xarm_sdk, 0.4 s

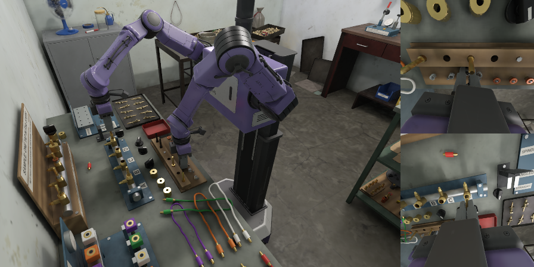R 576 -138 981, 0 0 -100, 0 -100 0, 6. L 360 87 863, 0 0 -100, -17 -99 0, 11. Base. Camera 629 733 1548, -38 -70 -61, -88 48 -1
right.set_servo_cartesian([576.1, -138.0, 980.9, -180.0, 0.1, 0.1])
right.set_gripper_position(57)
left.set_servo_cartesian([360.2, 87.2, 863.4, 179.9, 0.0, -9.9])
left.set_gripper_position(99)
base.move(0.0, 0.0, 0.0)

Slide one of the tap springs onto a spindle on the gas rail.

right.set_servo_cartesian([575.4, -137.7, 961.9, -180.0, 0.1, 0.1])
right.set_gripper_position(0)
left.set_servo_cartesian([364.2, 87.7, 918.3, 180.0, 0.4, -8.3])
left.set_gripper_position(3)
